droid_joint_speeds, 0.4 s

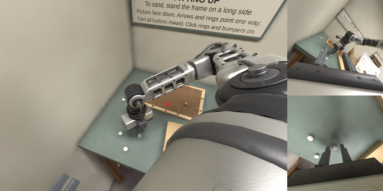R joints 51 65 -85 123 -117 75 77, 297 -248 33, -5 2 -100, -28 -96 0, 32. L joints -29 9 -7 124 92 -58 -52, 283 18 151, 36 -93 0, -78 -30 55, 49. Torso joints 484. Base. Head -47 46. Camera 95 -59 538, 47 -51 -72, -73 -68 0

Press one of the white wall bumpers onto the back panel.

[-0.07, -0.04, -0.04, -0.04, -0.10, -0.06, 0.03, 0.71, 0.00, 0.00, 0.00, 0.00, 0.00, 0.00, 0.00, 0.56, 0.000, 0.000, 0.000, 0.000, 0.00, 0.00]
